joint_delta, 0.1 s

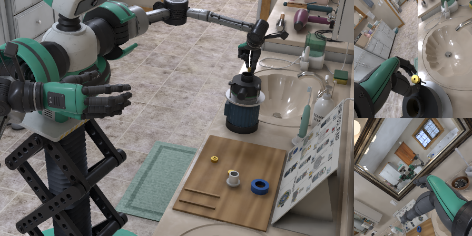R joints 20 51 40 117 -80 67 -111, 426 -334 585, 31 95 -4, 95 -31 6, 96, tips 15 -12 123, 21 106 124, 4 106 125, -13 107 122, -28 104 102. L joints 99 81 -98 79 60 -106 121, 389 638 231, 1 1 -100, 59 -81 0, 32, tips 15 -24 125, 24 -71 125, 6 -70 125, -10 -40 66, -22 -39 59. Torso joints 284. Base. Camera 1015 -1106 1077, -41 75 -51, 87 50 4

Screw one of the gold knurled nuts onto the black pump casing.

R500500499499500500500500 L500499500500498500498494t500495500i500503501m500503501r500500500l500500500 B500500500
